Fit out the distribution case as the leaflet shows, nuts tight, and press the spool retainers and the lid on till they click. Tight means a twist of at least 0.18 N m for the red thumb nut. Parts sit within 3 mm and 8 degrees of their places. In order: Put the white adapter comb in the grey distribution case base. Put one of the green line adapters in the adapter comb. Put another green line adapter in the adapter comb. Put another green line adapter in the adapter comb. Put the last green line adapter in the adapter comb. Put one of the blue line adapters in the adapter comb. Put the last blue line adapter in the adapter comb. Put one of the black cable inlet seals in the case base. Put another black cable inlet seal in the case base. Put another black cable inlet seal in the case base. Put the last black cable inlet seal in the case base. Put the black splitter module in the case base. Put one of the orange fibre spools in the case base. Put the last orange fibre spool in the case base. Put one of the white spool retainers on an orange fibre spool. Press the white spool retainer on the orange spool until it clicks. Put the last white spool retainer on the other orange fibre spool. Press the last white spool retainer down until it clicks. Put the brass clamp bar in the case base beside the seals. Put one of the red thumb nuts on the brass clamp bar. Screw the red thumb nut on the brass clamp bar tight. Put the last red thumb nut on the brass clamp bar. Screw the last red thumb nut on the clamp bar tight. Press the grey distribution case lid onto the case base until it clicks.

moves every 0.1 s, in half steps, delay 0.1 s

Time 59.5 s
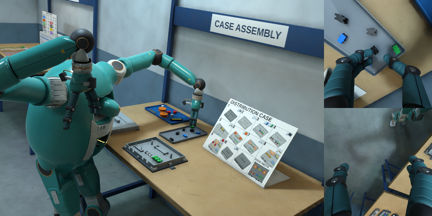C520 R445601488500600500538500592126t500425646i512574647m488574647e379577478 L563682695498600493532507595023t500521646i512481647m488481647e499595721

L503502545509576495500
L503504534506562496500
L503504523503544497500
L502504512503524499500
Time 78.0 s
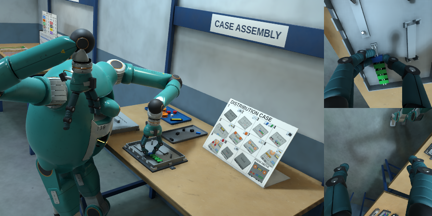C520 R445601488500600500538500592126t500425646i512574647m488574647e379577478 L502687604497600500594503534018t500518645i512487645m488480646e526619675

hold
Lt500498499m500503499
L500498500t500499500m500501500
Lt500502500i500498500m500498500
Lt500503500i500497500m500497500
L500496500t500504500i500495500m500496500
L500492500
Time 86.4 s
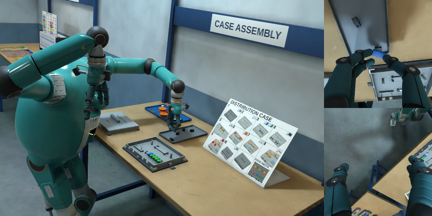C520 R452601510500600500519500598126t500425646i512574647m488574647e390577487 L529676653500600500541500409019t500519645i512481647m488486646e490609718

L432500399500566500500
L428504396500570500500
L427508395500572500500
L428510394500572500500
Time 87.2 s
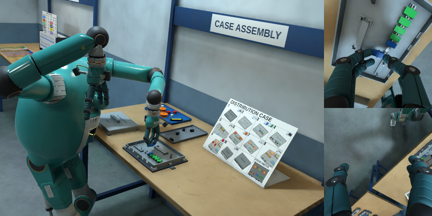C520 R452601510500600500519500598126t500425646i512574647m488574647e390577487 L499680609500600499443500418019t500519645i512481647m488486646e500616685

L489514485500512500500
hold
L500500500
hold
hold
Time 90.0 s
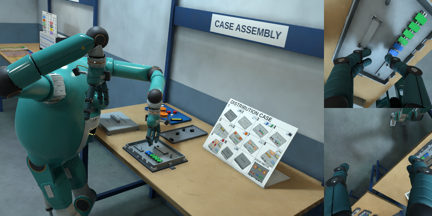C520 R452601510500600500519500598126t500425646i512574647m488574647e389577487 L506678622502600498473499404029t500524646i512478646m488478647e498613697

L562494604502434501500
L562496604499434502500
L564500603500432500500
L564502603502432501500
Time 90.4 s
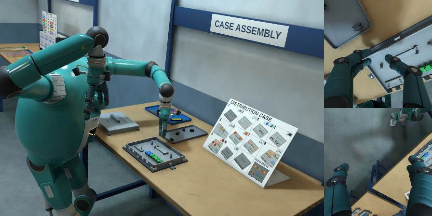C520 R452601510500600500519500598126t500425646i512574647m488574647e389577487 L520677644502600499523499403029t500524646i512478646m488478647e492611715

L564504603500434503500
L564508603500434500500
L559512597500436500500
L553516588500444500500e486496524
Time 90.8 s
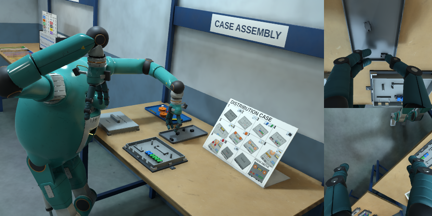C520 R452601510500600500519500598126t500425646i512574647m488574647e389577487 L534679666500600500567500425029t500524646i512478646m488478647e487610724

L539520564500460500500
L523518538501476498500
L510512517501488498500
hold
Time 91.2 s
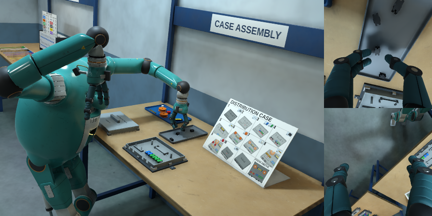C520 R452600510500600500519500598126t500425646i512574647m488574647e390577487 L540683676500600500581500442029t500524646i512478646m488478647e485611726

hold
hold
hold
L498506499500502500500t500497500i500503500m500503500
L497514498t500493498i500505499m500506499
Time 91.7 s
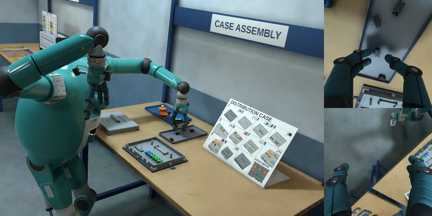C520 R452601510500600500519500598126t500425646i512574647m488574647e390577487 L540683676501600500581499442029t500524646i512478646m488478647e485611726

L497526498500502503500t500497500i500503500m500503500
L497532498t500491497i500506498m500507498
L500528497t500501501i500500501m500499501
L500518500
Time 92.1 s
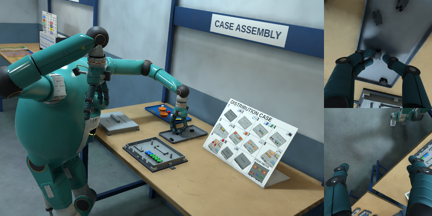C520 R452601510500600500519500598126t500425646i512574647m488574647e390577487 L539689675499600500580501441016t500516644i512483645m488484646e486614725

L500508500i500498501m500497501
hold
hold
L500500500t500495500i500504500m500505500
Li500505500
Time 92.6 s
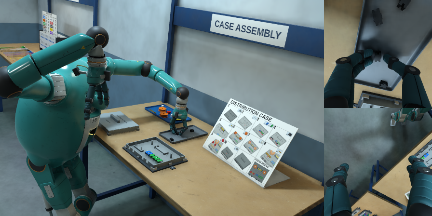C520 R452601510500600500519500598126t500425646i512574647m488574647e390577487 L539690675499600500580501441021t500519646i512482647m488482647e486615725

Lt500494500m500506500
Lt500495500i500505500m500506500
Lt500495500i500505500m500506500
Lt500498499i500501499m500502499
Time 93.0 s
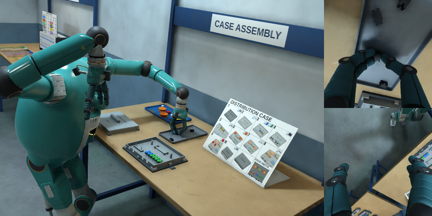C520 R452601510500600500519500598126t500425646i512574647m488574647e390577487 L539690675500600500580500441011t500514646i512486647m488487648e486614725

Lt500495497i500503498m500504498
Lt500491495i500506497m500506496
L500496500t500489495i500507497m500508496
L498478496500504500500t500490496m500508497
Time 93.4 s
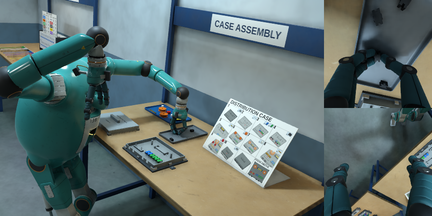C520 R452601510500600500519500598126t500425646i512574647m488574647e390577487 L539690676499600500580501441009t500513645i512486646m488487646e486614725

L489458488500510500500
L460454463500534500500
L431458435500558500500
L415470416500572500500
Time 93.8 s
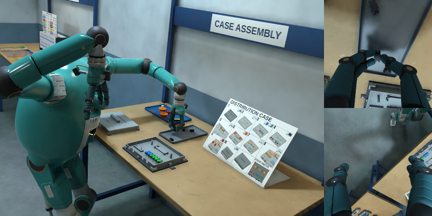C520 R452601510500600500519500598126t500425646i512574647m488574647e390577487 L531681668500600500563500423009t500513645i512487646m488487647e485610726

L408480412499578502500
L403488408499580502500
L405492409500580503500e525500457
L406494408500580503500
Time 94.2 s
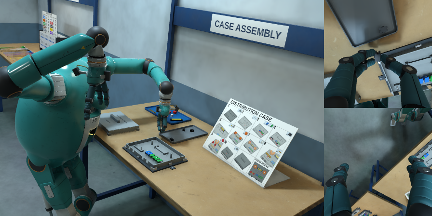C520 R452601510500600500519500598126t500425646i512574647m488574647e390577487 L510678648500600500509500400009t500513645i512487646m488487647e489610720

L406496408499580502500
L405504409500578503500
L406506410499578502500
L410510413499576502500
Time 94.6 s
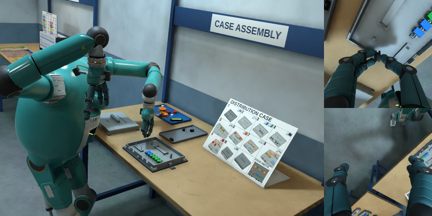C520 R452601510500600500519500598126t500425646i512574647m488574647e389577487 L490678628500600500451500413009t500513645i512487646m488487647e497613703

L417514420499570502500
L439516440499552502500
L462520464500532500500
L484514484500514500500
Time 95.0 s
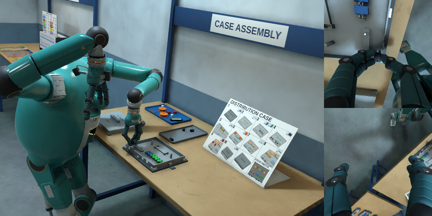C520 R452601510500600500519500598126t500425646i512574647m488574647e389577487 L476682615500600501421500439009t500513645i512487646m488487647e499618686

hold
L500500500
hold
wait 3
L499502502497500500500
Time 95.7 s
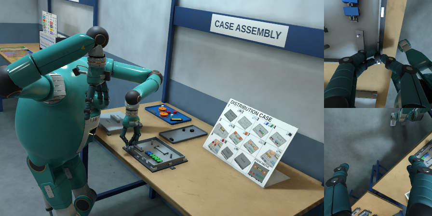C520 R452601510500600500519500598126t500425646i512574647m488574647e389577487 L475682615499600501420500440009t500513645i512487646m488487647e499618686

L496506502496500499500
L496514502
L499520502
L500522500
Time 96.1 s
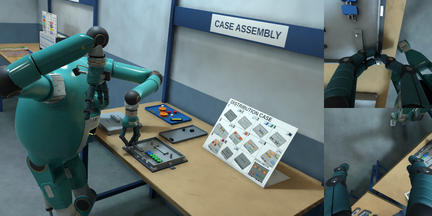C520 R452601510500600500519500598126t500425646i512574647m488574647e389577487 L475684615500600499420499440009t500513645i512487646m488487647e499619687

L500520500
L500512500
hold
hold
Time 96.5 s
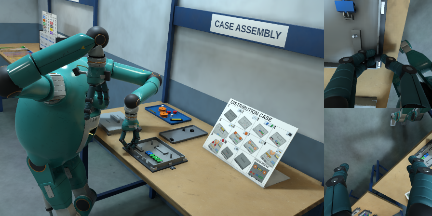C520 R452601510500600500519500598126t500425646i512574647m488574647e389577487 L475687615500600499420499440009t500513645i512487646m488487647e499621687

L500500500t500496499i500504499m500504499
L500498500t500501500i500501500m500501500
Lt500501500i500498500m500498500
L500498500t500502500i500497500m500497500
L500496500t500503500i500496500m500496500
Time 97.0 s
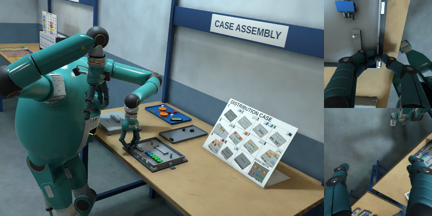C520 R452601510500600500519500598126t500425646i512574647m488574647e389577487 L475687615499600499420499440013t500515645i512485646m488485647e499621687

L502492501t500504500i500496500m500496500
L507478505500496500500i500498500
L515466513500492500500t500503500i500499500e504470515
L544466538500480500500i500499500m500499500
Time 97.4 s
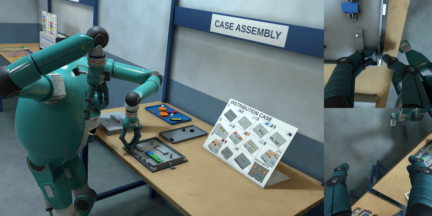C520 R452601510500600500519500598126t500425646i512574647m488574647e389577487 L476684616500600499421499439020t500519646i512482646m488482647e499620688

L572476565500466500500
L590484580500458500500
L594490582500456500500
L595492584503454500500
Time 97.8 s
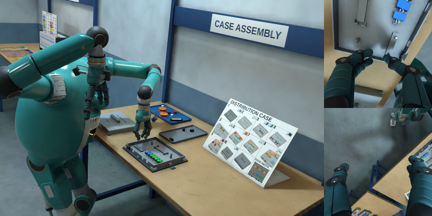C520 R452600510500600500519500598126t500425646i512574647m488574647e390577487 L492679630500600499439499421022t500520646i512481646m488481647e497613703

L597496585503454500500
L595498584500456500500
L595498584500456500500
L596498586501454498500
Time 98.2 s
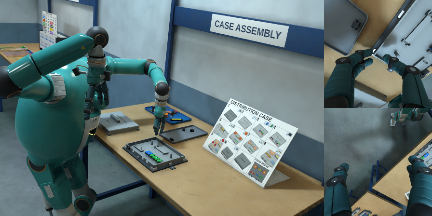C520 R452601510500600500519500598126t500425646i512574647m488574647e390577487 L515678650499600499474499404022t500520646i512481646m488481647e489610721

L595500584501454498500
L597502585501454498500
L597504585501456498500
L597506585501456498500e503498495
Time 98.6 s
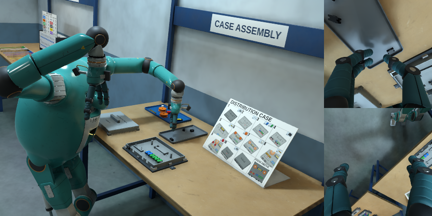C520 R452601510500600500519500598126t500425646i512574647m488574647e390577487 L536678669500600499508499400022t500520646i512481646m488481647e487609724

L595508584501456498500
L592510578501456498500
L582514572500460500500
L563516553501472498500
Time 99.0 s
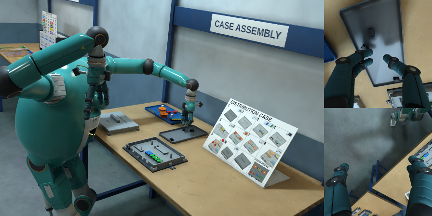C520 R452601510500600500519500598126t500425646i512574647m488574647e390577487 L556681686499600499539500408022t500520646i512481646m488481647e490611719

L539516532501482498500
L517512514
L505504503
hold
